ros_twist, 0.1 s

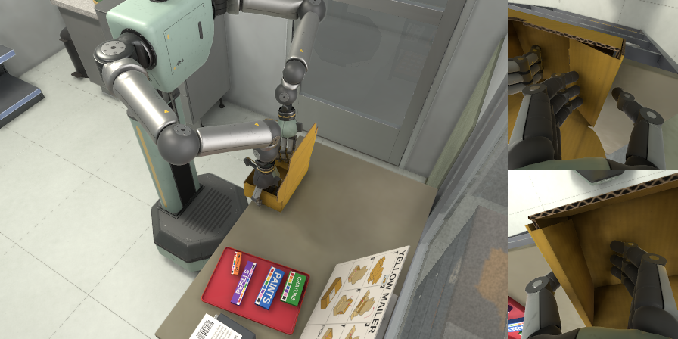R 495 -138 861, 0 -2 -100, 14 99 -2, 50, tips 0 -35 145, 23 33 146, 0 34 146, -23 35 146. L 490 38 900, 23 -27 -94, -10 95 -30, 49, tips 0 39 145, 23 -30 146, 0 -28 147, -23 -23 147. Base. Camera 888 -810 1934, -35 54 -77, 86 52 -3

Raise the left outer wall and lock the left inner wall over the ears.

right_twist: {linear: {x: 0.000, y: 0.000, z: 0.000}, angular: {x: 0.00, y: 0.00, z: 0.00}}
right_gripper: {position: 0.058}
right_thumb: {thumb_x: 0.000, thumb_y: 0.000, thumb_z: 0.000}
right_index: {index_x: 0.000, index_y: -0.009, index_z: 0.008}
right_middle: {middle_x: 0.000, middle_y: 0.000, middle_z: 0.000}
right_ring: {ring_x: 0.000, ring_y: 0.000, ring_z: 0.000}
left_twist: {linear: {x: -0.014, y: 0.010, z: -0.041}, angular: {x: 0.48, y: -0.44, z: 0.01}}
left_gripper: {position: 0.039}
left_thumb: {thumb_x: 0.000, thumb_y: -0.020, thumb_z: 0.000}
left_index: {index_x: 0.000, index_y: 0.000, index_z: 0.000}
left_middle: {middle_x: 0.000, middle_y: 0.009, middle_z: 0.000}
left_ring: {ring_x: 0.000, ring_y: 0.012, ring_z: 0.002}
cmd_vel: {linear: {x: 0.000, y: 0.000}, angular: {z: 0.00}}
